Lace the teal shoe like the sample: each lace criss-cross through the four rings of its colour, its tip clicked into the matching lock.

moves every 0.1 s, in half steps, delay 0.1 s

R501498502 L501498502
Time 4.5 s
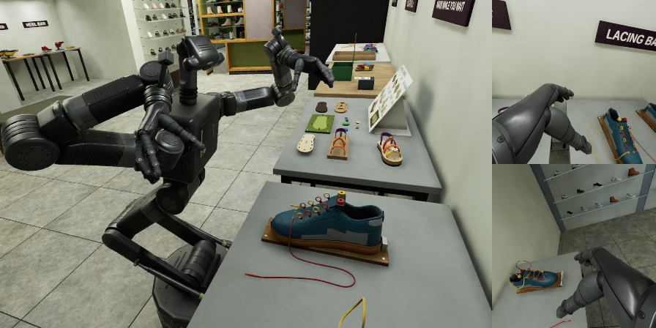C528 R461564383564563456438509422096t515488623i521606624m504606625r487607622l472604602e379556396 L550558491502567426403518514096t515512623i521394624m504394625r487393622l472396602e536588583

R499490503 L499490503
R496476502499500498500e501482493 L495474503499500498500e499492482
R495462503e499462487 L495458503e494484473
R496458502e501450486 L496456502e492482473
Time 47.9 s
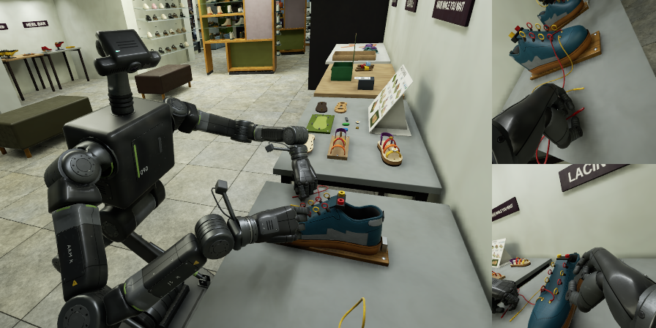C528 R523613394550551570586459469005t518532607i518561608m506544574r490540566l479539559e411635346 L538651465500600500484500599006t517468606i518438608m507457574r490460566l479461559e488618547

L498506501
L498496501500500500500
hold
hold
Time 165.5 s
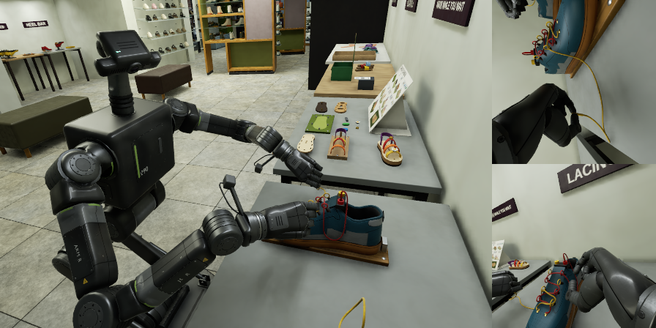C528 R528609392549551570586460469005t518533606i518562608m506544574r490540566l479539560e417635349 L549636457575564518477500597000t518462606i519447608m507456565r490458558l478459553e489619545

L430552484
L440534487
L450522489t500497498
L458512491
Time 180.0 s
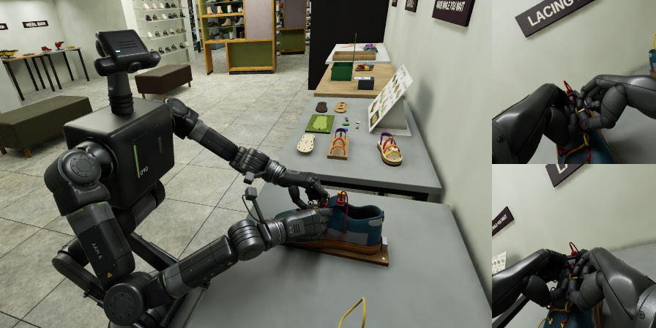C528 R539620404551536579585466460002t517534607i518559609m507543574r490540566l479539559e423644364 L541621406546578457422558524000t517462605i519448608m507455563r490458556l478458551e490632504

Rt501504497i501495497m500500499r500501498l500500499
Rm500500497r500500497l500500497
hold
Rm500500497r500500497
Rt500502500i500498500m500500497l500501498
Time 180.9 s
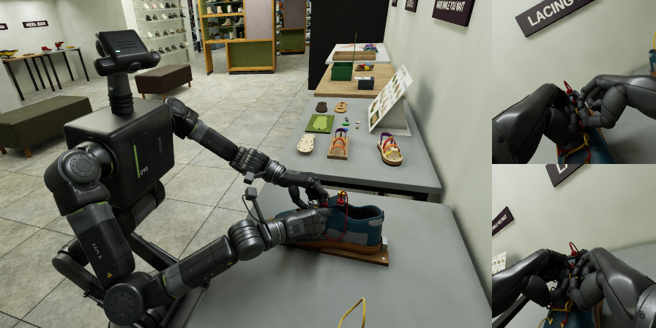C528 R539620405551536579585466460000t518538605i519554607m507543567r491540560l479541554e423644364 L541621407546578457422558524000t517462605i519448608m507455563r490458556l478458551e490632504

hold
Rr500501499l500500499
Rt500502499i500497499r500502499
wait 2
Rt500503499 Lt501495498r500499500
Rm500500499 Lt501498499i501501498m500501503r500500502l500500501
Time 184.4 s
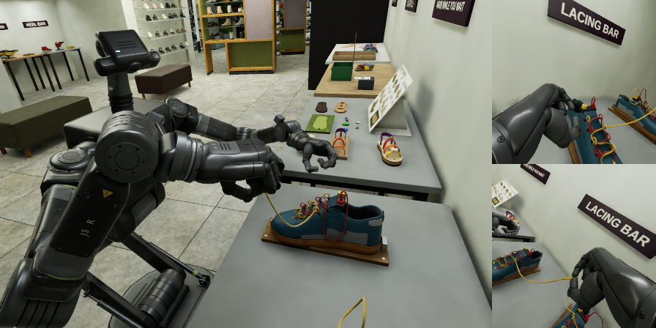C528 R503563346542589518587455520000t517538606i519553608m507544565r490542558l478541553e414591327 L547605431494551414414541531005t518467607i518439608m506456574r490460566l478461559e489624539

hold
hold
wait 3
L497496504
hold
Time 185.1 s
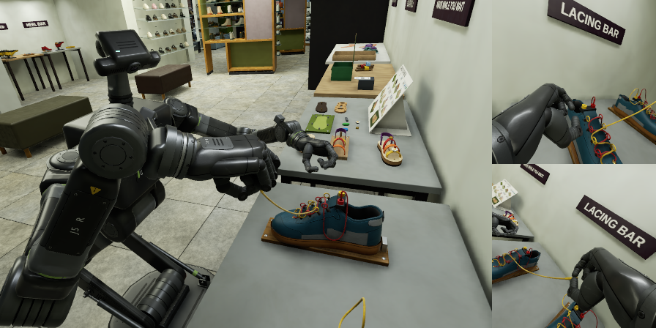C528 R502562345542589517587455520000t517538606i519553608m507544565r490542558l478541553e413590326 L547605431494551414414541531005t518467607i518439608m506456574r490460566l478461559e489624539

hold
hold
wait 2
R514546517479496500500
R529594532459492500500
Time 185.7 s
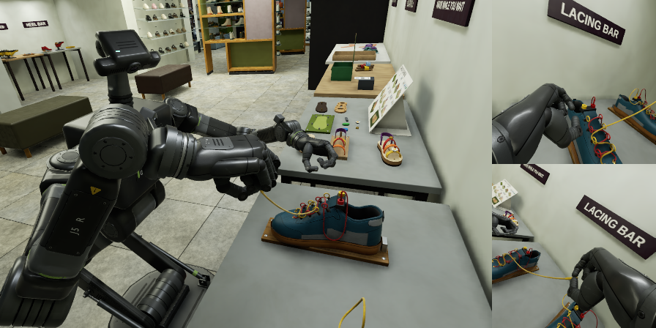C528 R503562345542589516587455521000t517538606i519553608m507544565r490542558l478541553e413591327 L547605431494551414414541531005t518467607i518439608m506456574r490460566l478461559e489624539

R538628541445490500500t501504498
R538628541443492500500
R537628541443492500500
R535628542443490500500
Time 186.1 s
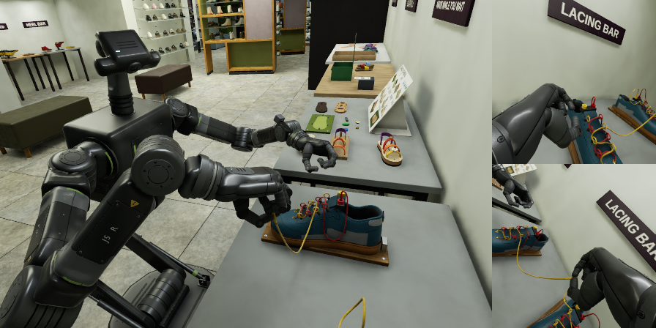C528 R510586351542590486585466540000t517538606i519554608m507544565r490542558l478541553e413599328 L547605431494551414414541531005t518467607i518439608m506456574r490460566l478461559e489624539

R537630541443490500500
R536630540443490500500
R534630541444490499500
R529628541447492499500
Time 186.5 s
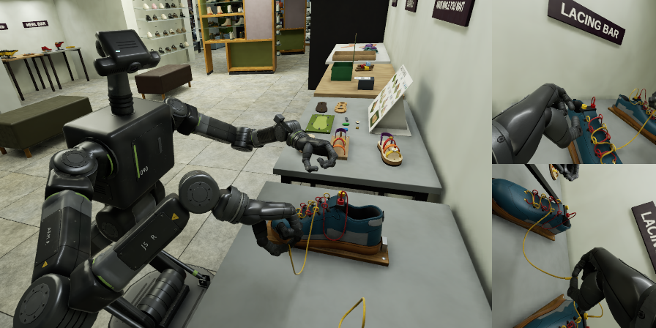C528 R518611358544579456582485555000t517538606i519554608m507544565r490542558l478541553e416609332 L547605431494551414414541531005t518467607i518439608m506456574r490460566l478461559e489624539

R511616549459494500500
R492606555472496499500e502550524
R468588561486498499500r500500499
R457574563
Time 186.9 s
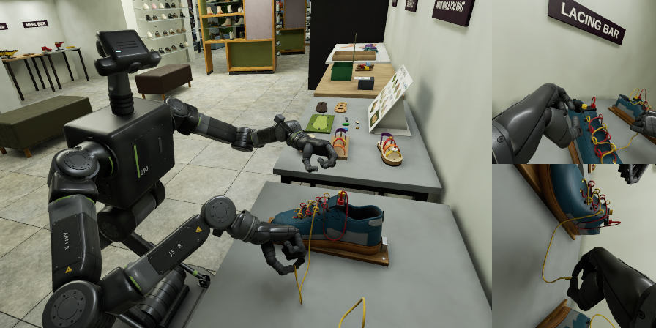C528 R519634367546565440580500560000t517538606i519554608m507544565r490542558l478541553e416619337 L547605431494551414414541531005t518467607i518439608m506456574r490460566l478461559e489624539

R455554559
R459538550500500500500l500500499
R468522541
R473514533
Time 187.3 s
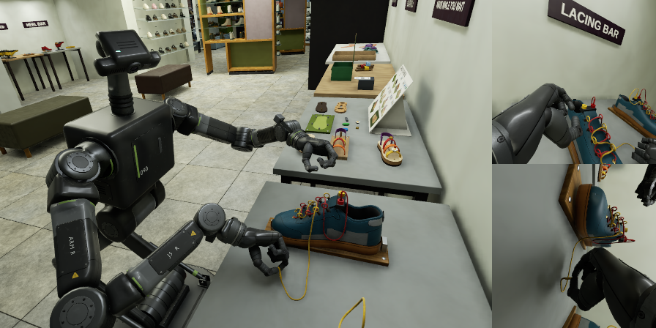C528 R511644377546564439580500560000t517538606i519554608m507544565r490542557l478541552e414626340 L547605431494551414414541531005t518467607i518439608m506456574r490460566l478461559e489624539

R484506520l501500500
Rt500503499
Rr499500501
hold
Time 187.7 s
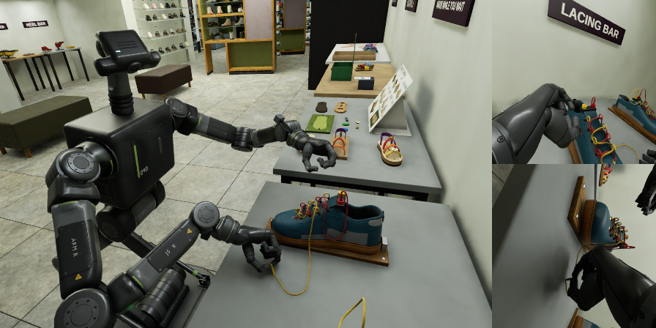C528 R508646381546564439580500560000t517538606i519554608m507544565r490542557l479541552e414627341 L547605431494551414414541531005t518467607i518439608m506456574r490460566l478461559e489624539

hold
hold
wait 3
R499498498501500502500t500502499i500498499
R498500496507500505500t499500500i500499500
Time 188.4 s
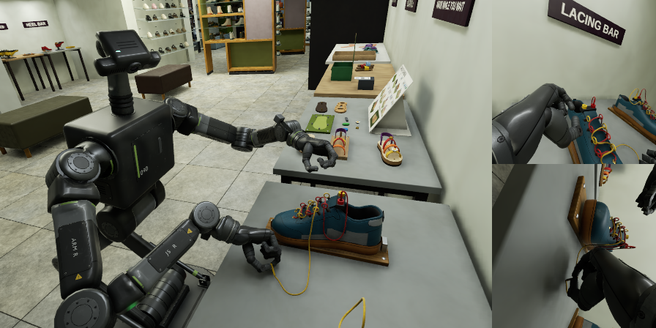C528 R509646381546565439580500560000t517538606i519554608m507544565r490542558l478541552e414627341 L547605431494551414414541531005t518467607i518439608m506456574r490460566l478461559e489624539

R502500495519500514500t500499500i500501500
R502502492534500525500t500498500i500502500
R504500491543500533500t501497500i500503500
R503502489551500538500t500495500i499506500m500500502r500499502l500499501
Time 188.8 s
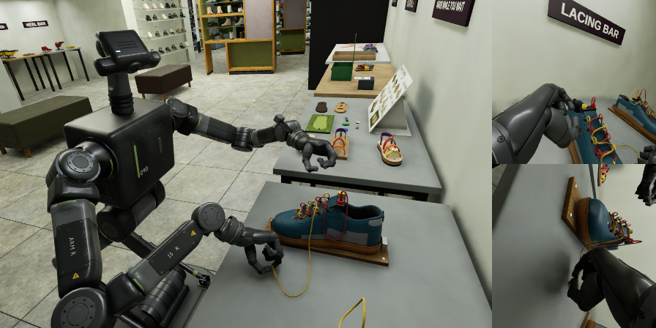C528 R509647380535581453580500560000t517537606i519556608m507544565r490542558l478541552e415624339 L547605431494551414414541531005t518467607i518439608m506456574r490460566l478461559e489624539

R506502490554500539500t501496500i499506500m500499505r500500503l501498503
R506504490554500539500t500497500i499505500m500499507r500500504l501497503
R504506491552498540500m499500506r500500504l500499504
R504504491550498536500m499500504r500500502l500500503
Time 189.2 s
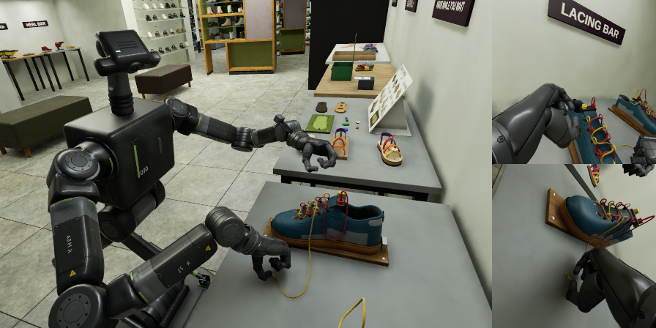C528 R509649379511598485580500561005t517532606i518562608m507543571r490541562l479538556e418620338 L547605431494551414414541531005t518467607i518439608m506456574r490460566l478461559e489624539

R503502496533500523500r500500502l500501503
R500500500515500510500m500500502r500500502l501500502
hold
Rr500499501
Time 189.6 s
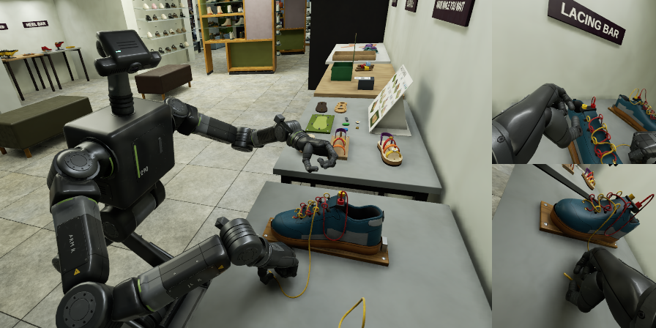C528 R509650379500600500579500561005t517532606i518563608m506543574r490541565l479539559e420620339 L547605431494551414414541531005t518467607i518439608m506456574r490460566l478461559e489624539

Rr500499501l500500501
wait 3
R498500496500514500500
R500500491500524500500
R500504491500520500500
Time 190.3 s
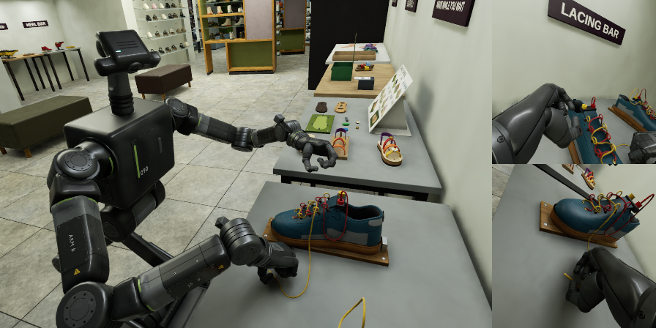C528 R509650378500600500582500557005t517532606i518562608m506543574r490541566l478539560e419620339 L547605431494551414414541531005t518467607i518439608m506456574r490460566l478461559e489624539

R498508496
R497508499
hold
hold
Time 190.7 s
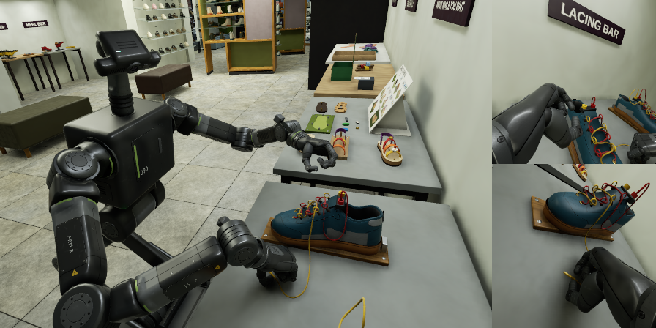C528 R509651378500600500586500552005t517532606i518562608m506543574r490541566l478539560e418621339 L547605431494551414414541531005t518467607i518439608m506456574r490460566l478461559e489624539

Rt500505500i500495500
hold
hold
Ri500495500
hold
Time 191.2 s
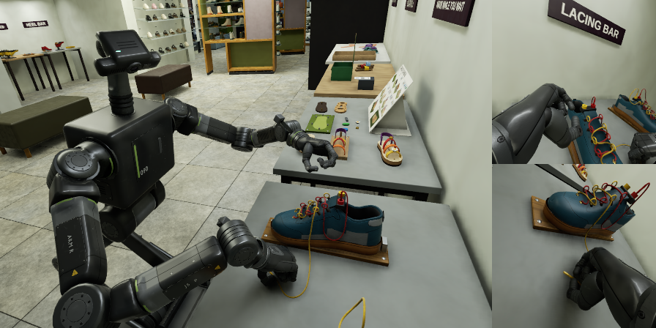C528 R509651378500600500586500552000t517537606i518558607m506543574r490541566l478539560e418621339 L547605431494551414414541531005t518467607i518439608m506456574r490460566l478461559e489624539

Rt500501500i500496500
Rt500502500i500496500
Ri500496500
Rt500503500
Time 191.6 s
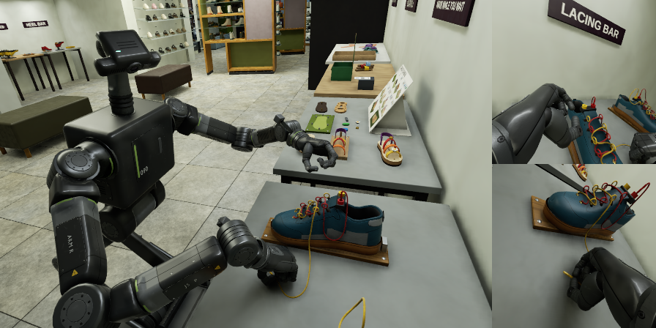C528 R509651378500600500586500552000t517538606i519554607m506543574r490541566l478539560e418621339 L547605431494551414414541531005t518467607i518439608m506456574r490460566l478461559e489624539

Rt500501499i500499499l500500499
Rt501504498i501496498m500500498r500500498l501501498
Rt501507496i501494496m500500497r500500497l501500497
Rm500500497l501501497
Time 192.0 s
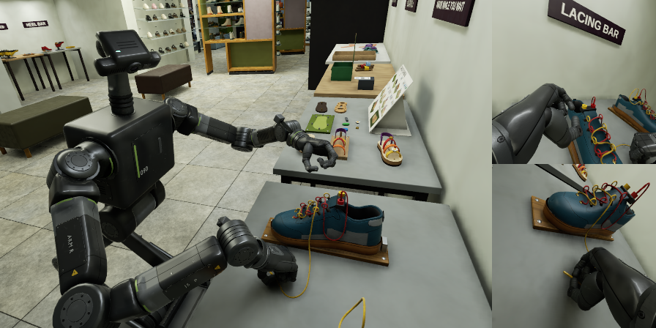C528 R509651378500600500586500552000t517539606i519553607m506543573r490541565l479539558e418621339 L547605431494551414414541531005t518467607i518439608m506456574r490460566l478461559e489624539

Ri501494497m500500497r500500497
Rm500500497r500500497l501501498
Rm500500497l500500498
Rm500500497r500500497l500500498
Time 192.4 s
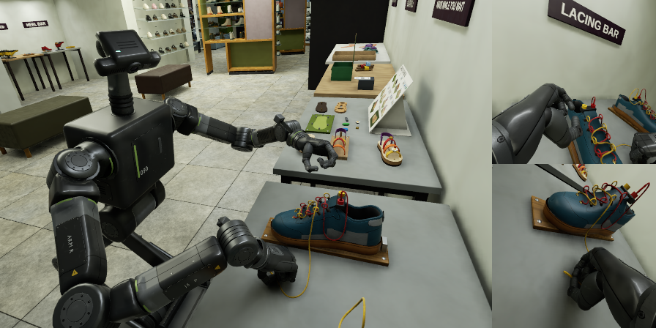C528 R509651378500600500586500552000t517539606i519553608m506543569r490541561l479540555e418621339 L547605431494551414414541531005t518467607i518439608m506456574r490460566l478461559e489624539

R498498501 L499502498496500502500
R498488501499502498500m500500497r500501497l500501498 L511524487485500510500
R501476502500504496500 L523548476474498519500
R509460504501512490500m500500497r500501498l500501498 L525554466476498518500
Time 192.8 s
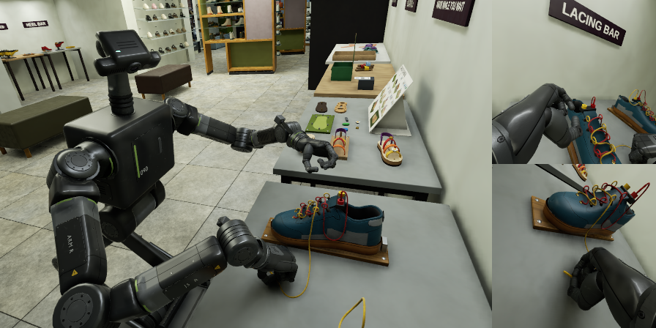C528 R509650378501600500586500551000t517539606i519553608m506543566r490541558l478540553e418620338 L548608429491546412412539529005t518467607i518439608m506456574r490460566l478461559e488627536

R517448506506520485500 L516542466483498514500
R525436509508528477500 L506526465
R531430510509536470500m500501499r500501499l500501499 L500518470
R535426513511540466500 L498508480
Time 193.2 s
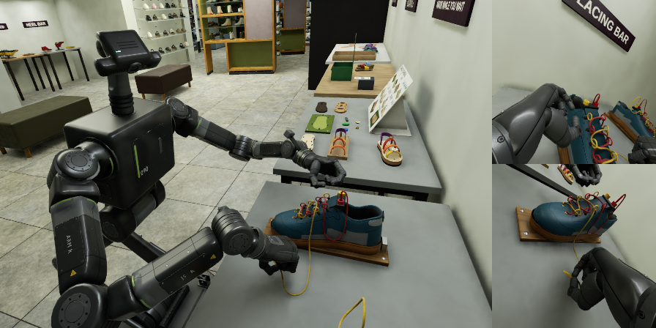C528 R514640379512599503592488538000t517539606i519553608m507543564r490542557l478541552e418620338 L551616422489536407409534524005t518467607i518439608m506456574r490460566l478461559e487631530

R536426515513542465500 L498502492
R536426516510544465500
R536426516510544465500
R538426515510544465500
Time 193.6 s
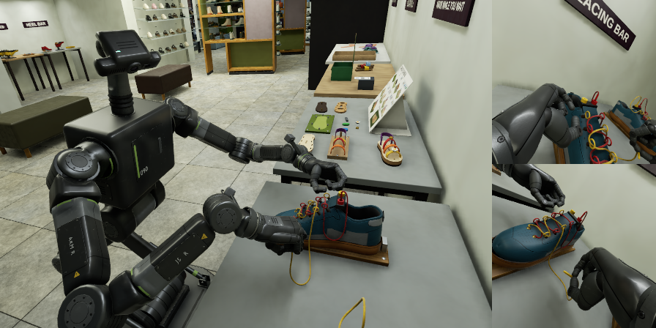C528 R523624382538592502592462505000t517539606i519553608m507544563r490542556l478542551e422624342 L551616420489536407409534524005t518467607i518439608m506456574r490460566l478461559e487632529

R537428518512544464500
R535440526510542465500
R534452536511542466500
R533476551509540467500
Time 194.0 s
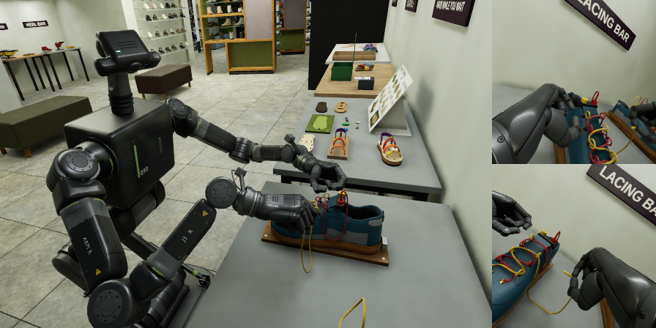C528 R530613385556583497581445480000t517539606i519553608m507544563r490542556l478542551e431631354 L551616420489536407409534524005t518467607i518439608m506456574r490460566l478461559e487632529

R531494565509538470500
R528508571508534473500e538540598
R525510571505530477500e533526589
R525512562504520482500
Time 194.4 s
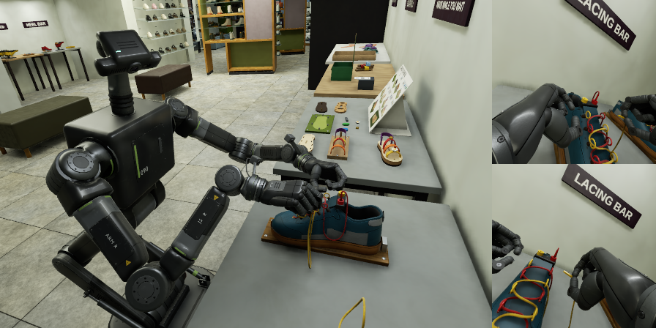C528 R537612397569571487562433458000t517539606i519553608m507544563r490542556l478542551e438638372 L551617420489536407409534524005t518467607i518439608m506456574r490460566l478461559e487632529

R525510550501512490500
R523510533
R519508522
R511506508
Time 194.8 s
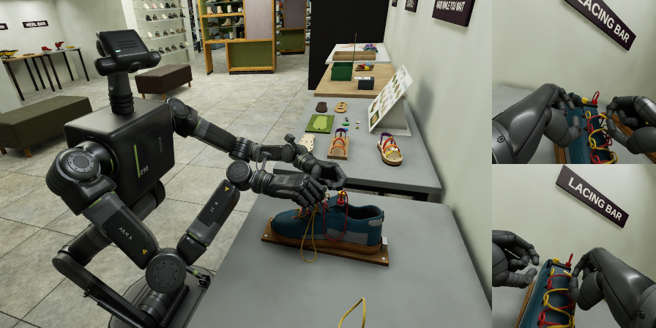C528 R542614406572567482554430453000t517539606i519553608m507544563r490542556l478542551e442639381 L551616421489536407409534524005t518467607i518439608m506456574r490460566l478461559e487632529

hold
hold
hold
hold
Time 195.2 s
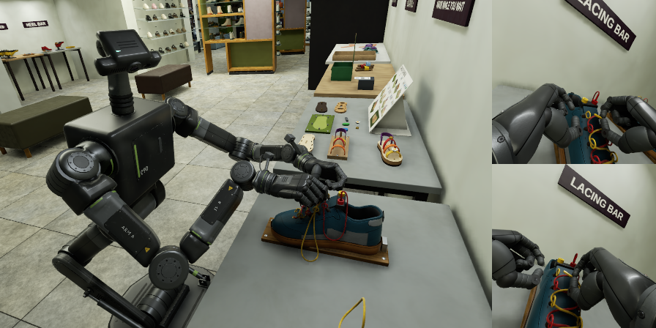C528 R543615407572567482554430453000t517539606i519553608m507544563r490542556l478542551e442639381 L551616421489536407409534524005t518467607i518439608m506456574r490460566l478461559e487632529

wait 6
L498496496
hold
hold
L497498499498500501500
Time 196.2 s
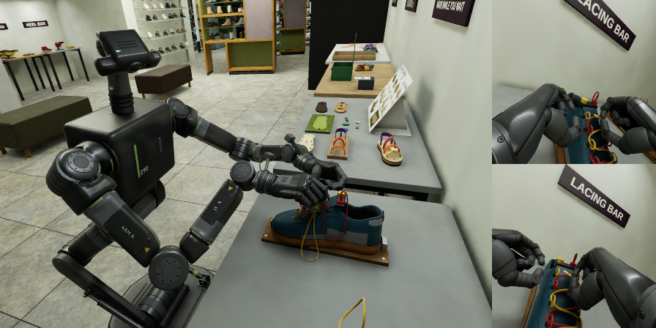C528 R543615406572567482554430453000t517539606i519553608m507544563r490542556l478542551e442639381 L551616420489536407409534524005t518467607i518439608m506456574r490460566l478461559e487632528

hold
hold
R500502500500496500500 L494498494
R504506500499494498500 L491498487
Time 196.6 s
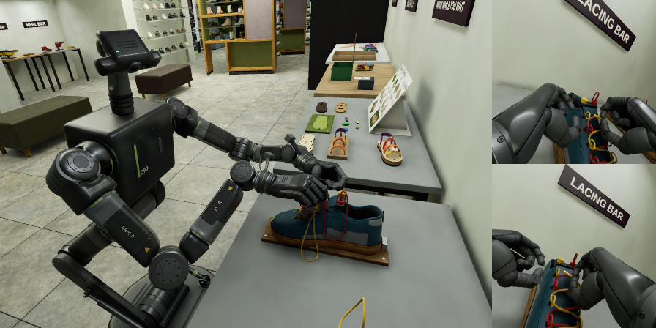C528 R543615407572567483555430454000t517539606i519553608m507544563r490542556l478542551e442639381 L551616420489535407409534524005t518467607i518439608m506456574r490460566l478461559e487632528

R507508501497492499500 L489498483
R507506501496492500500 L489498483
R507502505495488503500 L491498487
R508498510492484502500 L491498489
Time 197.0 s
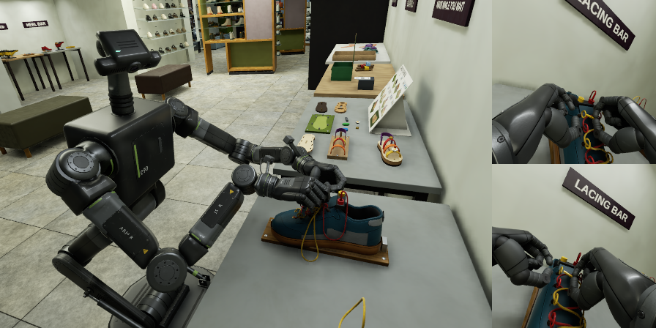C528 R545617407572567485557429459000t517539606i519553608m507544563r490542556l478542551e441639379 L550617417489535407409534524005t518467607i518439608m506456574r490460566l478461559e487633526

R509494513490482503500 L491498489
R509494513489480504500 L493496488
R509494513489480504500 L493496488
R507494512489482504500 L494496489
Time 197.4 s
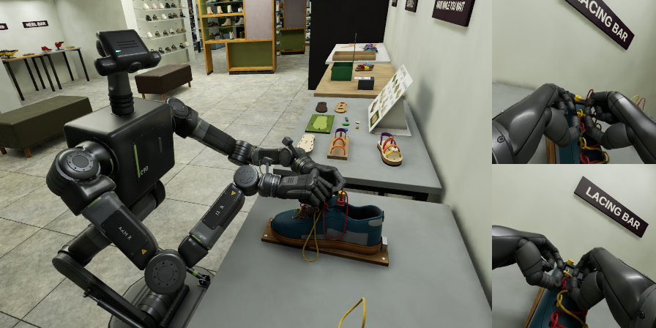C528 R548616410572568490564428472000t517539606i519553608m507544563r490542556l478542551e442636375 L549617415489535407409534524005t518467607i518439608m506456574r490460566l478461559e487634524

R504494507492488502500
hold
hold
hold
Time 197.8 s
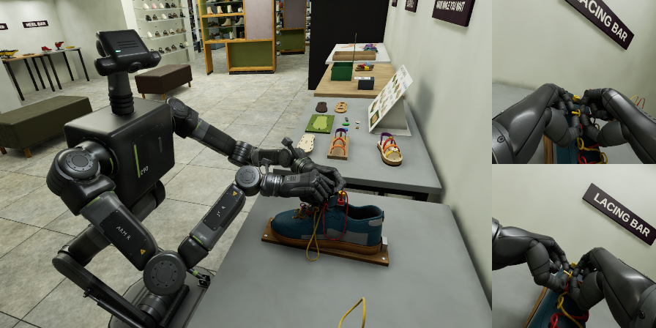C528 R548616411572569491566428478000t517539606i519553608m507544563r490542556l478542551e443635374 L549617414489535407409534524005t518467607i518439608m506456574r490460566l478461559e486634524

hold
Lt500495500i501505500
hold
Li500505500
Lt500503500i500505500
Li500505500
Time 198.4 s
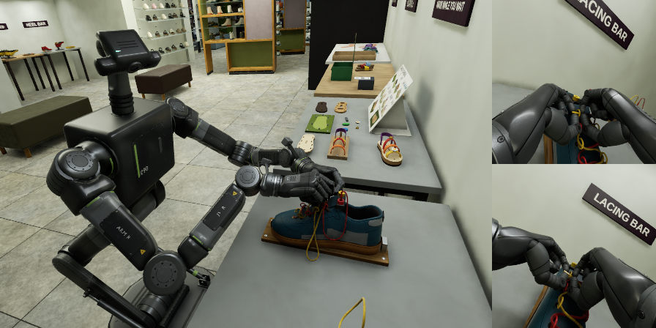C528 R548616411572569491566428478000t517539606i519553608m507544563r490542556l478542551e443635374 L549617414489535407409534524000t518463607i519444608m506456574r490460566l478461559e486634524

R498498501 Li501505500
L497496499t500500499i500501499
Lt500496498i500503498m500500499r500500499l501500499
Lt501493498i501505497m500500497r500500497l501500497
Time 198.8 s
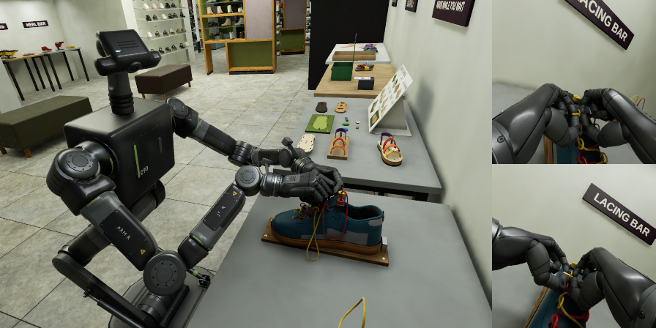C528 R548616411572569491566428478000t517539606i519553608m507544563r490542556l478542551e443635374 L549616414489535407409534524000t518465606i519447608m506457574r490460566l478461559e487634524

hold
Lm500500497r500500497
Lt500495498m500500497r500500497l501500498
Lm500500497l501499498
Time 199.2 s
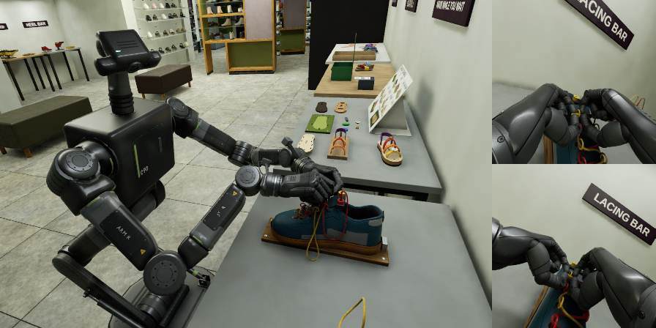C528 R548616411572569491566428478000t517540606i519553608m507544563r490542556l478542551e443635374 L549616414489535407409534524000t518463606i520448608m506456570r490460562l479460556e487634524

Li501506497m500500497r500500497l500500498
Lm500500497r500500497l500500498
Lt501494497i501507496m500500497l500500498
Lt501493496i501508495m500500497r500499497l500499498
